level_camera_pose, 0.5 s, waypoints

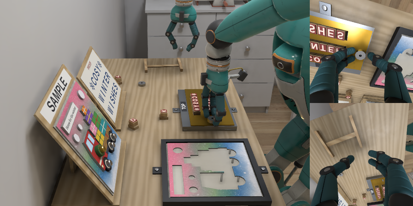R 95 456 1237, -1 100 0, 98 1 -22, 33, tips 0 -26 146, 12 24 146, -12 24 147. L 156 519 850, -1 100 0, 18 0 -98, 29, tips 0 24 145, 12 -22 147, -12 -23 147. Base. Camera 1408, 0 49 87, 100 1 0
R524614559499600500598501478033t500500500i500500500m500500500 L539630462499600500518500402029t500500500i500500500m500500500 B500500500

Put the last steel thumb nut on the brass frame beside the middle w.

R506615545499600500547500412033 Lt500499500
